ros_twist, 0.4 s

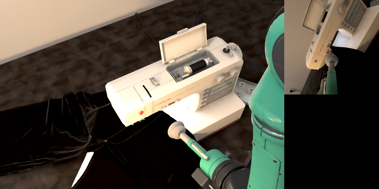R 69 -476 179, 0 -91 -42, -50 37 -79, 40. Camera 292 -200 774, -27 -54 -79, -87 49 -3

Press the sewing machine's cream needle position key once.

twist: {linear: {x: -0.004, y: -0.080, z: -0.027}, angular: {x: 0.00, y: 0.00, z: 0.00}}
gripper: {position: 0.040}
